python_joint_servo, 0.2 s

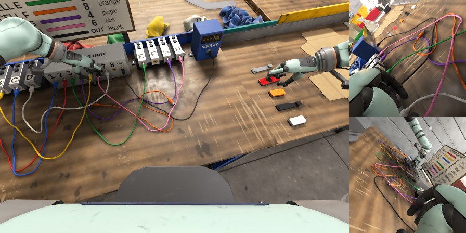R joints 38 87 -41 96 164 -73 -62, 431 -321 143, 4 29 -96, 14 94 30, 14, tips 14 21 91, 14 58 92, 5 36 62. L joints 61 77 -64 89 140 -66 -45, 496 308 94, 0 0 -100, -27 96 0, 14, tips 14 -21 91, 14 -58 92, 5 -37 62. Torso joints 271. Base. Head 0 57. Camera 111 -1 528, 46 0 -89, 0 -100 0
right.servo_j([0.670, 1.522, -0.718, 1.681, 2.862, -1.276, -1.078])
right.gripper.move(0.014)
right.move_thumb(0.014, 0.021, 0.091)
right.move_index(0.014, 0.058, 0.092)
right.move_middle(0.005, 0.036, 0.062)
left.servo_j([1.061, 1.348, -1.117, 1.551, 2.446, -1.150, -0.782])
left.gripper.move(0.014)
left.move_thumb(0.014, -0.021, 0.091)
left.move_index(0.014, -0.058, 0.092)
left.move_middle(0.005, -0.037, 0.062)
torso.move(0.271)
base.move(0.000, 0.000, 0.000)
head.move(0.002, 1.000)

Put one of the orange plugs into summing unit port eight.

right.servo_j([0.675, 1.526, -0.719, 1.700, 2.849, -1.261, -1.067])
right.move_middle(0.005, 0.037, 0.061)
left.servo_j([1.049, 1.354, -1.110, 1.543, 2.463, -1.154, -0.802])
left.move_thumb(0.014, -0.020, 0.091)
left.move_index(0.014, -0.058, 0.091)
left.move_middle(0.005, -0.036, 0.062)
base.move(-0.003, 0.016, 0.012)
